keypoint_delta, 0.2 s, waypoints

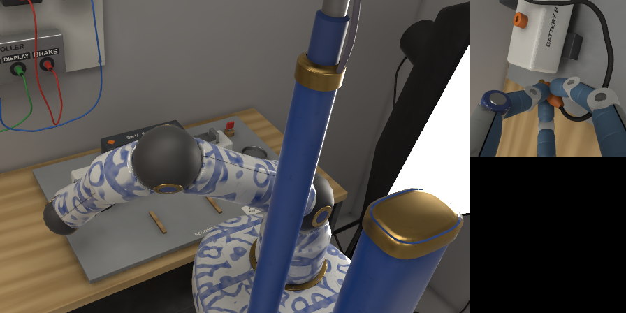R -258 863 905, -10 60 80, 8 80 -59, 7, tips 0 -6 146, 12 4 147, -14 6 147. Base. Camera 1797, 7 61 79, 99 -11 0

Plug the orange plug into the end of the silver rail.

R488489505520501500517491508t500504498i490496495m512495494 B500500500
